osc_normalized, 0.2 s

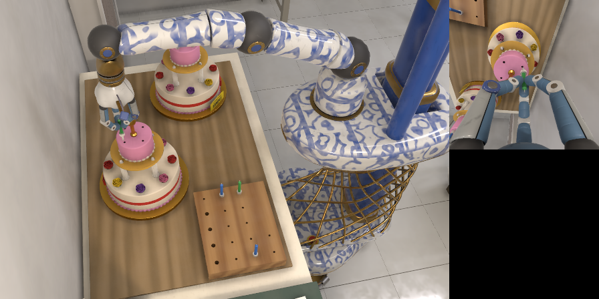R 686 80 315, 6 1 -100, 95 -32 5, 3, tips 0 -10 146, 8 5 146, -8 4 146. Base. Camera 580 899 1217, -12 -60 -79, -98 19 0

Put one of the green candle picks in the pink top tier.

[0.000, 0.000, 0.000, 0.000, 0.000, 0.000, 1.00, 0.000, 0.000, 0.000, 0.000, 0.000, 0.000, 0.000, 0.000, 0.000, 0.000, 0.000, 0.000]
